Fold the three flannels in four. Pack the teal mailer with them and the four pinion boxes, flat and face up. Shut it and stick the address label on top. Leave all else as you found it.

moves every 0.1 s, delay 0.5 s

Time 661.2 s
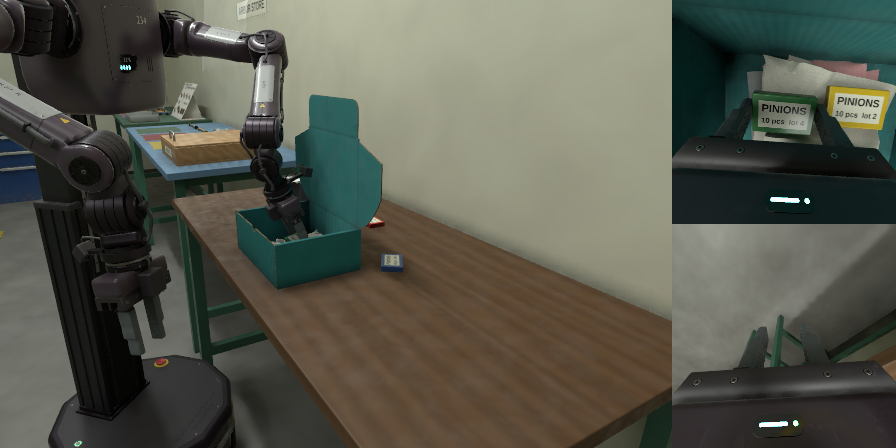C520 R428608401512599491526505596040e359495401 L479610519532593517547500412075e457496563

hold
hold
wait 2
L498496501
L498492501
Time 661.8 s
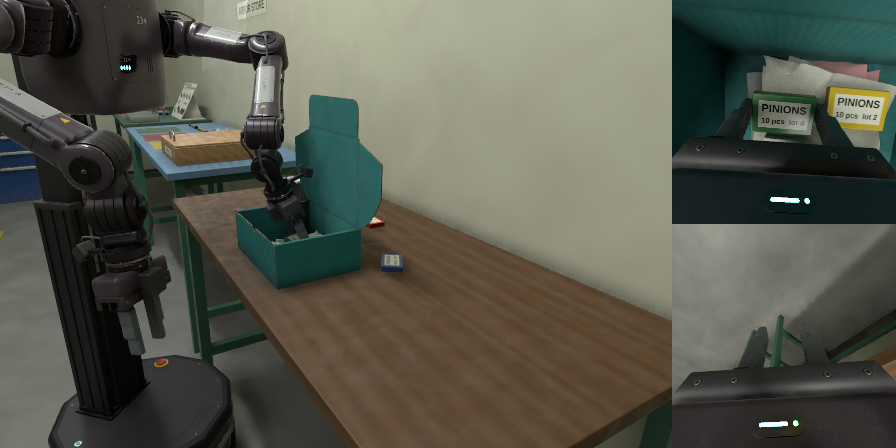C520 R428608401512599491526505596040e359495401 L479610519532593517547500412078e457497563

L497489500
L496486499
L495483499
L494482499
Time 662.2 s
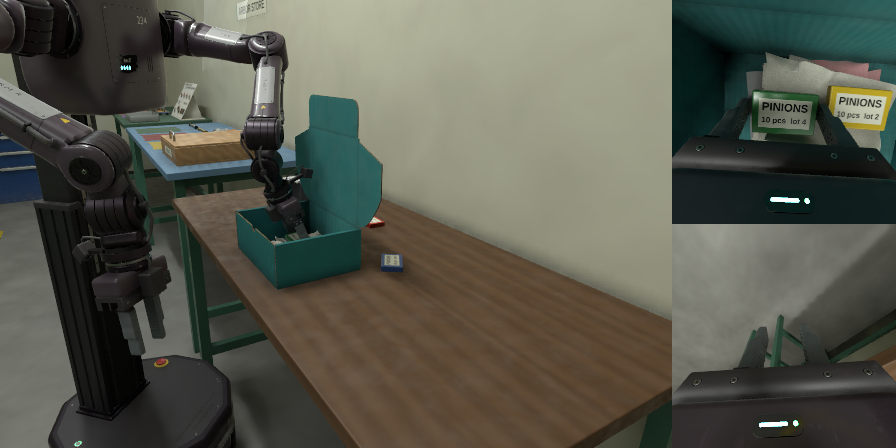C520 R428608401512599491526505596040e359495401 L479610519532593517547500412083e457497563

L492479499
L490474499499500501500
L486470500499500503503
L482467501498500505500
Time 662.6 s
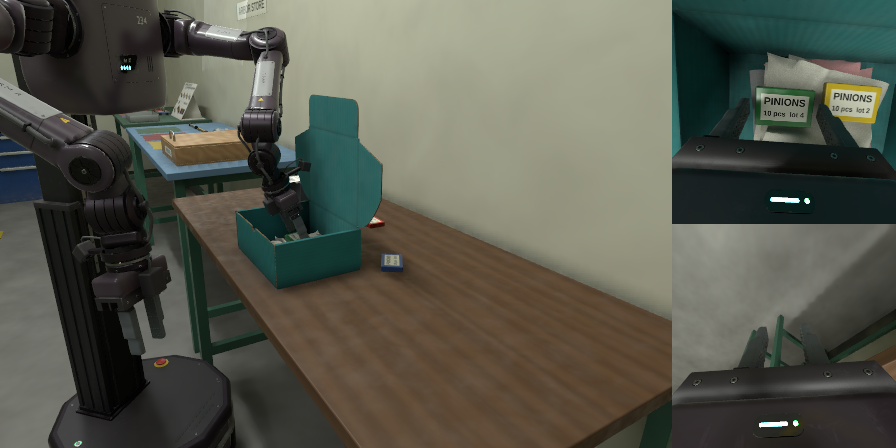C520 R428608401512599491526505596040e359495401 L477605518532593517547500412083e457494564

L482467501497500505500e502478510
L485472502498500504500e500474505
L490481502499500503500e499481501
L495492501e499492499
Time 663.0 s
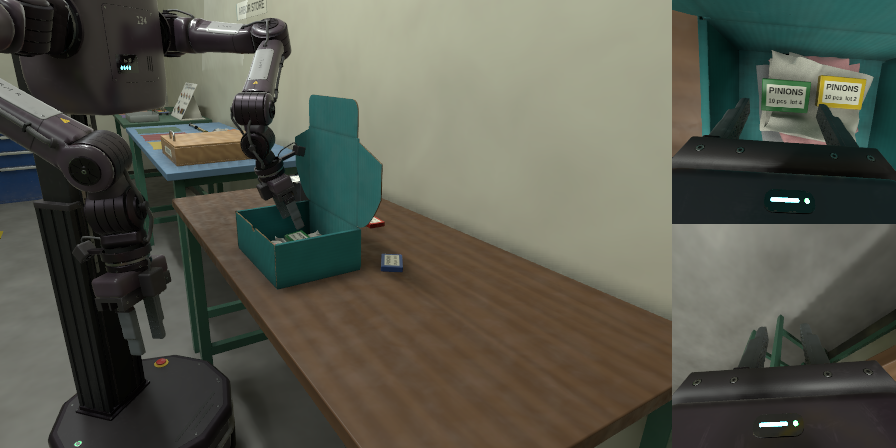C520 R428608401512599491526505596040e359495401 L474595517531594516547500412083e458489566

hold
hold
hold
hold
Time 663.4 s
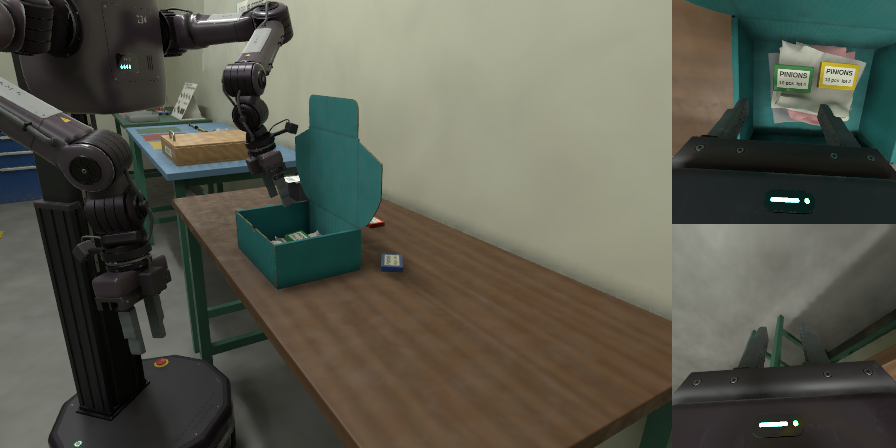C520 R428608401512599491526505596040e359495401 L467582517525596513546500411086e459479571

hold
hold
L493498510
L485497521499500501500
L479496529
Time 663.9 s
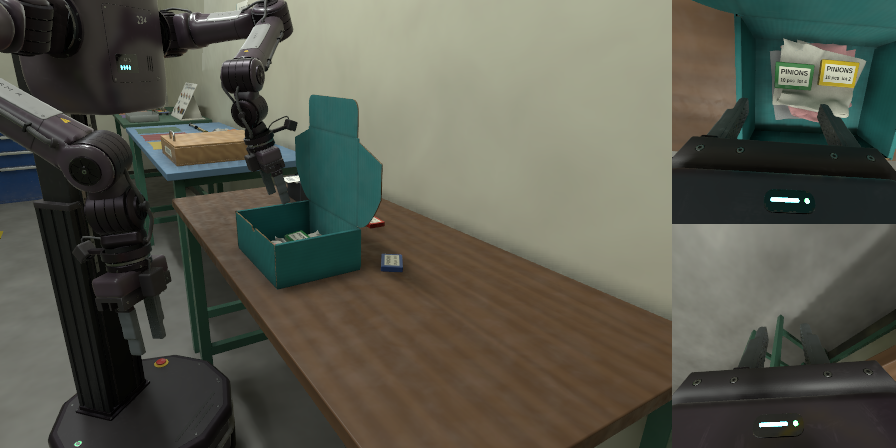C520 R428608401512599491526505596040e359495401 L466581517524596513547500412086e459476571

L476496534499500502503
L476496537
L476497538
L478499539e498496530
L481500541e496496532
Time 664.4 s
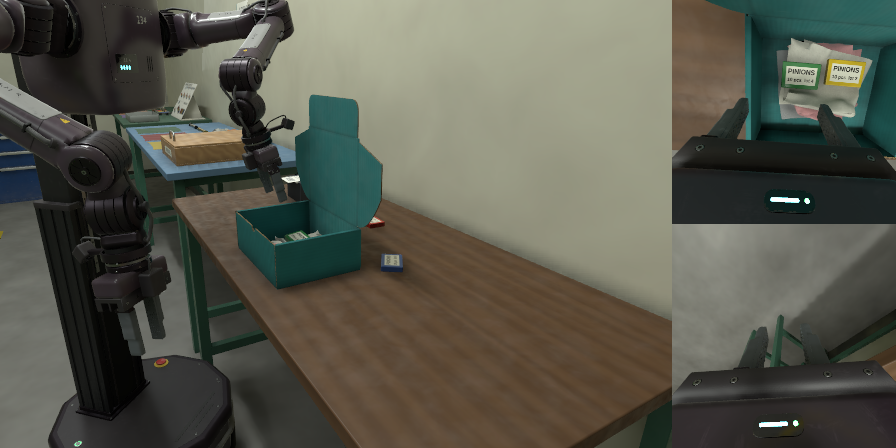C520 R428608401512599492526505596040e359495401 L463580521524596513547500412086e460476575

L483501542e494498536
L484501543e491499540
L488501541e488499541
L493502538500500500503e485500540
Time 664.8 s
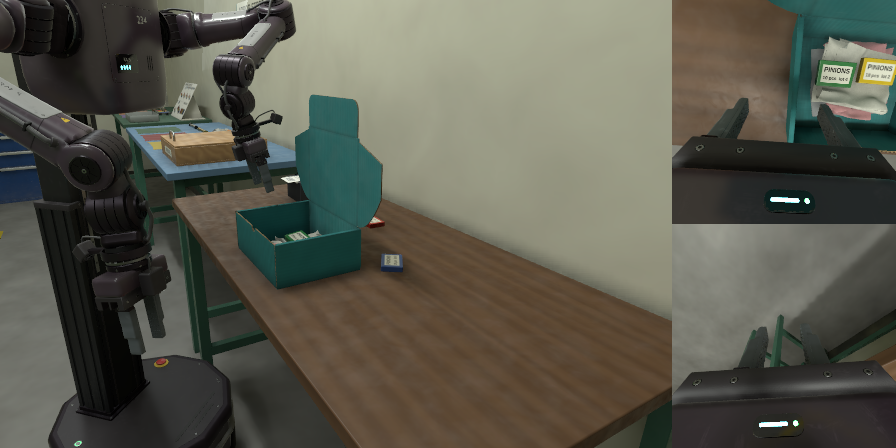C520 R428608401512599491526505596040e359495401 L453579537522597511547500411089e460475588

L499503535
L505504533
L513505534e469514549
L520506536501500499500e461524552
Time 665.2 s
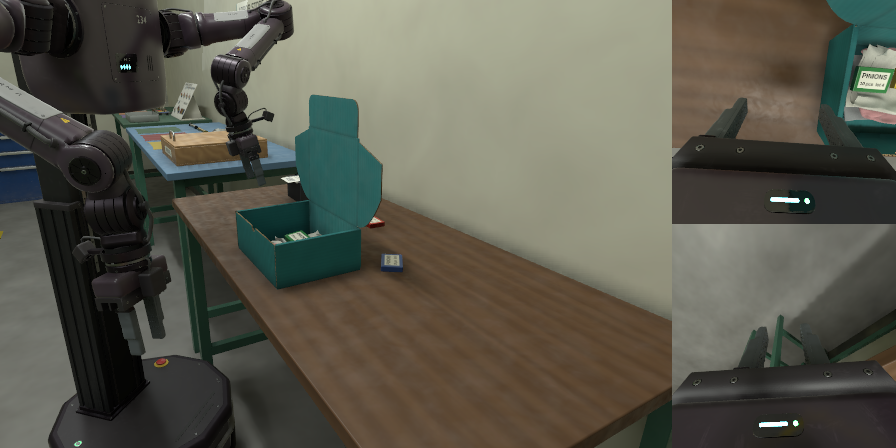C520 R428608401512599491526505596040e359495401 L446579555522597511546500411089e457474604

L524508538501501498500e457522546
L528508536501501498500e461515533
L530508531e472512523
L530507526501500499500e483508513
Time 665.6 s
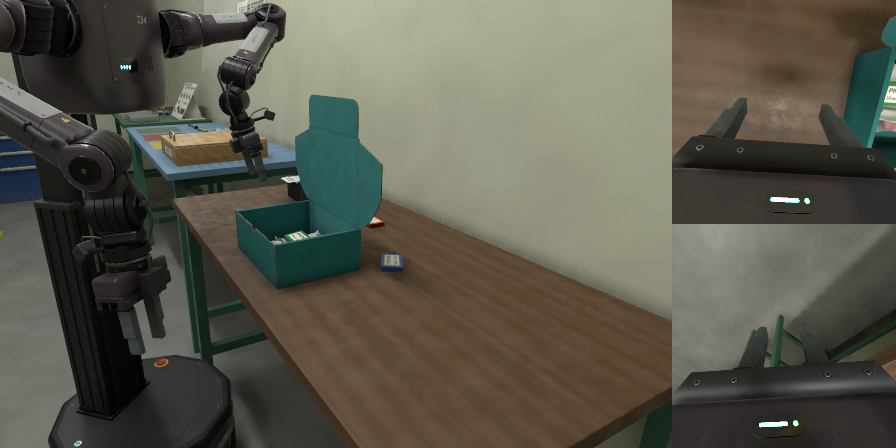C520 R428608401512599491526505596040e359495401 L445580571522597511546500411092e449474623

L531506520501501498500
L533506515
L535506513
L537505511500500499500
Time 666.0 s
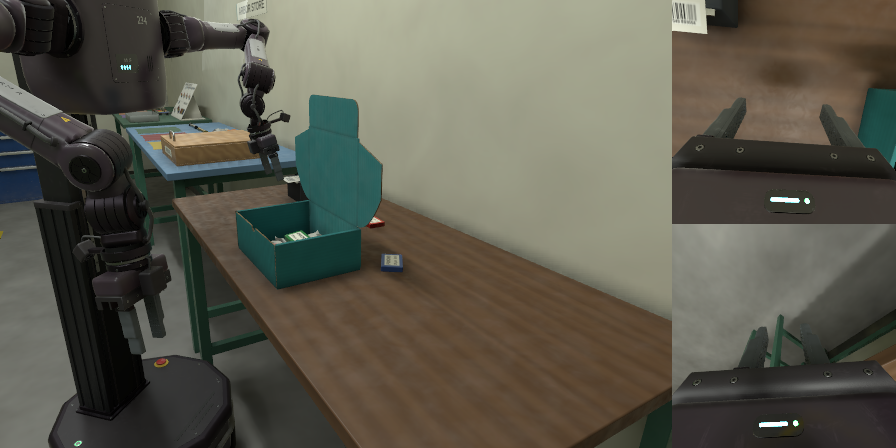C520 R428608402512599491526505596040e359495401 L456584586523597512546500411092e431483644

L538505509
L538505506501501498500
L536506503
L534506500e522500482
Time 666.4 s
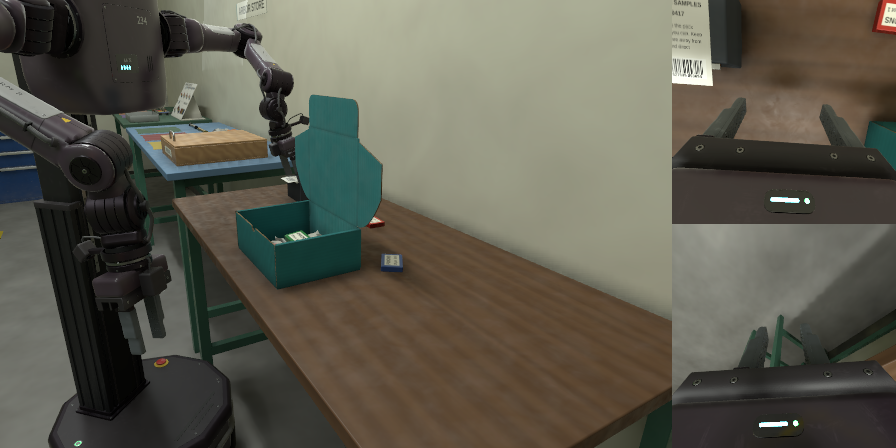C520 R428608401512599491526505596040e359495401 L471587596525596513545500411092e427485647

L529506497500500499500e521499481
L526506494
L524507487500500498500
L523508480501501498500
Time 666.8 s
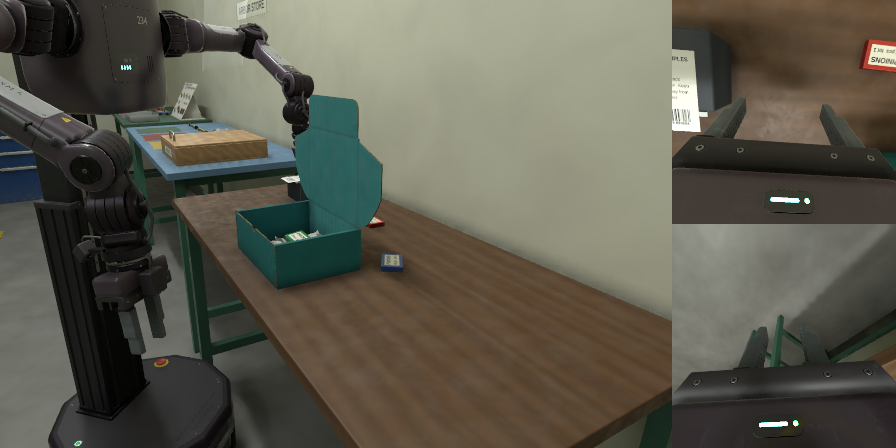C520 R428608402512599491526505596040e359495401 L488590599526596513544500410092e432486643

L525509472
L527510466501500498500
L527511464
L525511466
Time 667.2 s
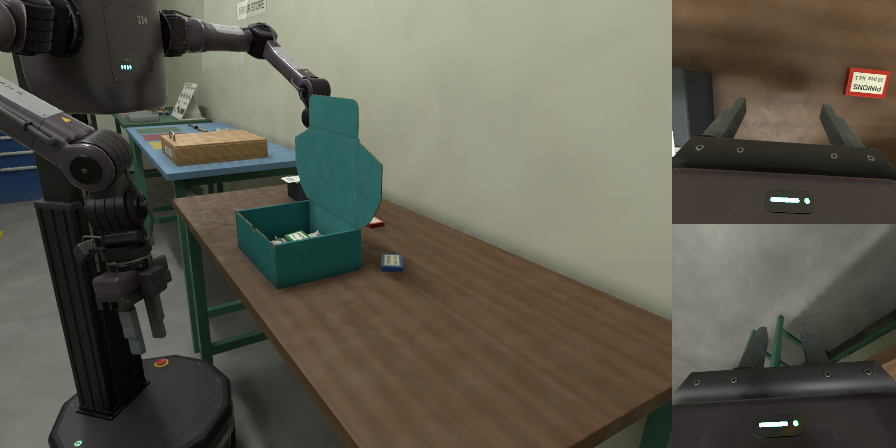C520 R428608401512599491526505596040e359495401 L502593598527595514544500410092e441486635

L521510472500500499500
L516511479
L511512487500500499500
L508512492
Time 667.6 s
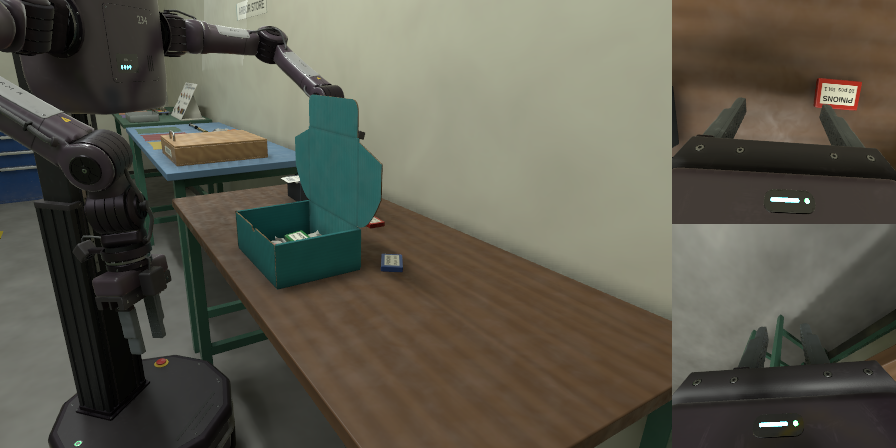C520 R428608402512599491526505596040e359495401 L514598586529595515543501410092e451490621

L505512496500500499500
L503511498
L501511500
L500509501
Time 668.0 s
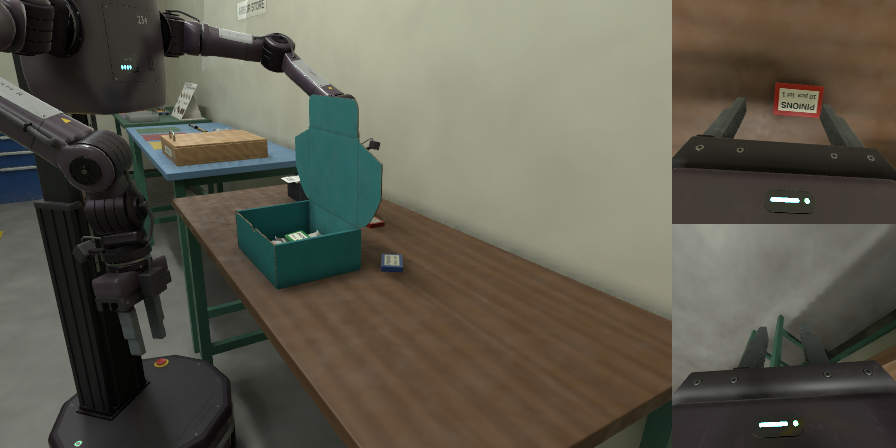C520 R428608401512599491526505596040e359495401 L524603573530594515544501410092e457496605

L499508501
L499507502500500500497
L499506502
L499505501
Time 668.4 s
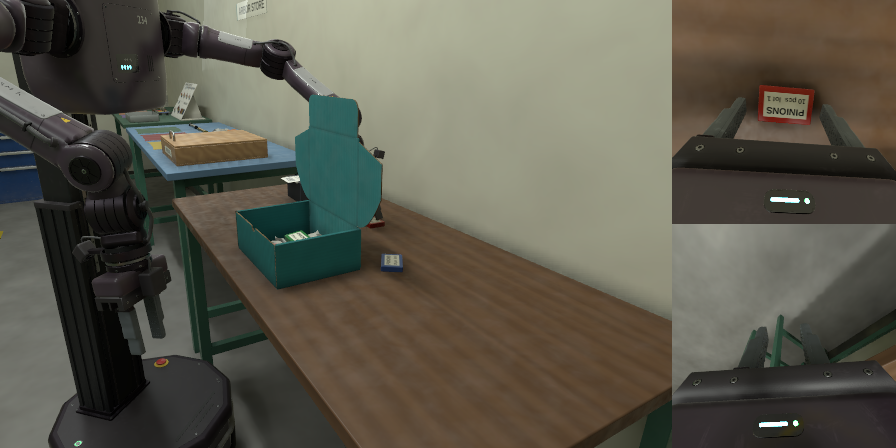C520 R428608401512599491526505596040e359495401 L527609570531594515544500410092e458500598

hold
L499500501
L499499501500500500495
hold
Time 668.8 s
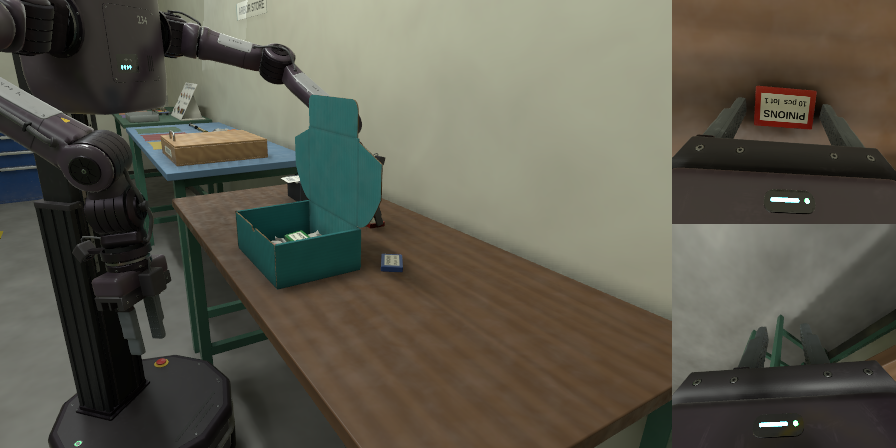C520 R428608401512599491526505596040e359495401 L527613570531594515544500410092e457503596

L499499501499500499495
hold
L499499502500500500495
hold
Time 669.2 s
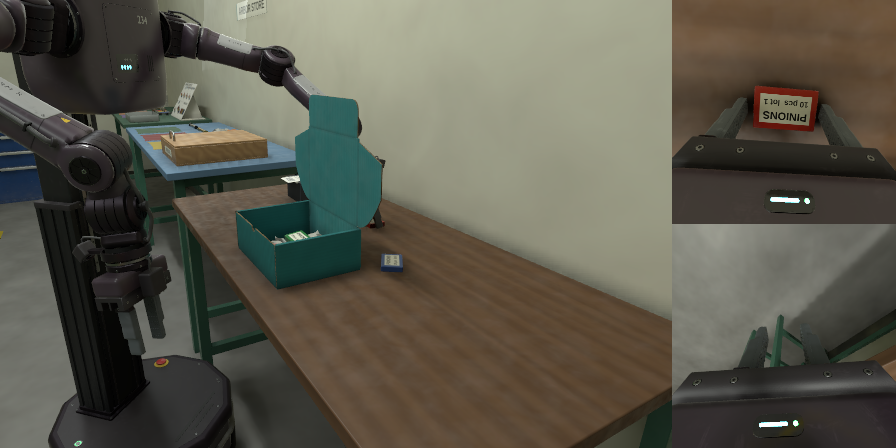C520 R428608401512599491526505596040e359495401 L527614570530594515544501410089e457504595

L499499501500500500495
hold
hold
hold
